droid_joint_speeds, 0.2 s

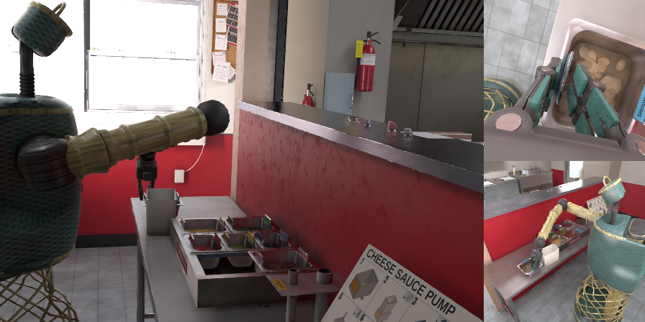R joints 104 -2 74 103 90 52 30, 546 362 94, 9 35 -93, 97 -25 0, 21. Torso joints 577. Camera -185 -1732 630, 48 86 -17, 87 -48 4

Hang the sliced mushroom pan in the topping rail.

[-0.01, 0.00, -0.01, 0.00, -0.01, -0.01, 0.00, 0.81, 0.000]
